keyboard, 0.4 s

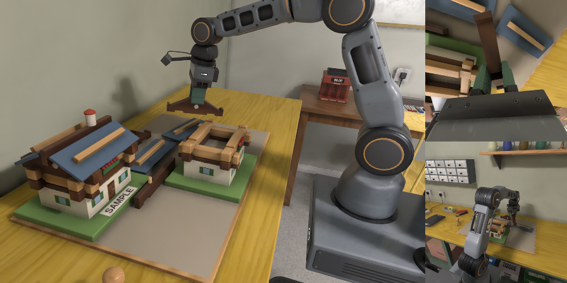R -32 270 842, -13 99 5, -17 -8 98, 23. Base. Camera 1289, 2 44 90, 100 -6 0

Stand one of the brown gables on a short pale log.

> d63 r19 s71 k3 e21 l5 x23
